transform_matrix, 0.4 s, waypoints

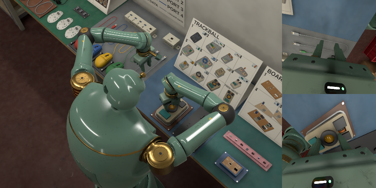R 396 -1 62, 0 0 -100, 95 -31 0, 56. L 449 237 116, 0 -1 -100, -100 -2 0, 36. Base. Camera -205 -614 1551, 31 44 -84, 72 -68 -9
right matrix: 0.314 0.950 -0.002 0.396 0.950 -0.314 0.004 -0.001 0.004 -0.003 -1.000 0.062; gripper: 0.056
left matrix: 0.020 -1.000 0.001 0.449 -1.000 -0.020 -0.006 0.237 0.006 -0.001 -1.000 0.116; gripper: 0.036
base: 0.000 0.000 0.000

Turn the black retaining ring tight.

right matrix: 0.948 0.319 0.003 0.396 0.319 -0.948 0.006 -0.002 0.005 -0.005 -1.000 0.062; gripper: 0.046
left matrix: 0.020 -1.000 0.001 0.449 -1.000 -0.020 -0.005 0.237 0.005 -0.001 -1.000 0.117
